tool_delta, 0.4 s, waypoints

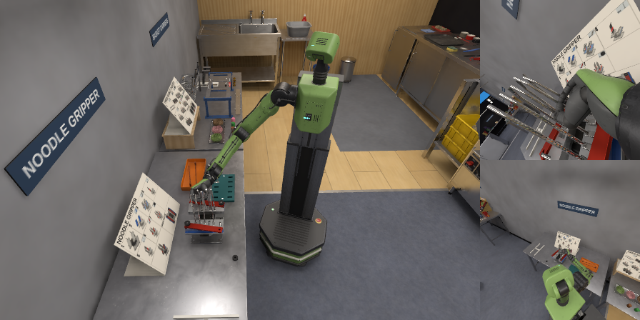R -214 986 841, 22 15 -96, -97 -1 -23, 0, tips 18 38 107, 19 53 108, 7 45 64, -11 43 57. Base. Camera 1973, -1 65 76, 100 2 0

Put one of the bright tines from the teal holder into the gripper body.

R495499493500498500500t500503499i500496497m500500500r500500500 B500500500
